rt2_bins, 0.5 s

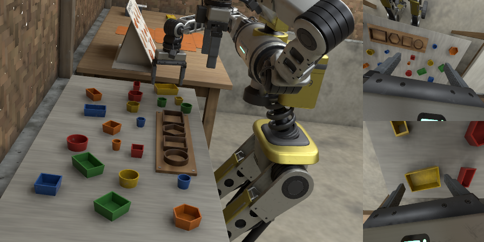R 302 -340 47, 0 0 -100, 97 24 0, 100. L 247 237 319, 0 0 -100, 0 100 0, 110. Base. Camera 399 1233 581, -10 -91 -40, -99 5 14

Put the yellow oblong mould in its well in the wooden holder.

0 128 128 117 128 128 128 23 128 128 128 128 128 128 0 128 128 128
